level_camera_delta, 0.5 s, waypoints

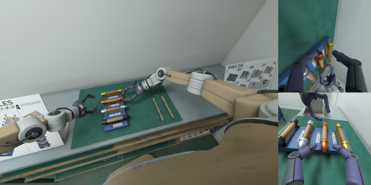R -98 528 426, -87 46 -18, -24 -7 97, 42, tips 0 -29 146, 0 29 147. L -278 515 371, 25 55 80, -16 -79 60, 40, tips 0 29 146, 0 -27 147. Base. Head -26 49. Camera 1411, 0 75 66, 100 0 0

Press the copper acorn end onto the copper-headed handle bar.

R500438499500500500518t500491500i500509500 L486440450500500500510t500504500i500494500 B500500500
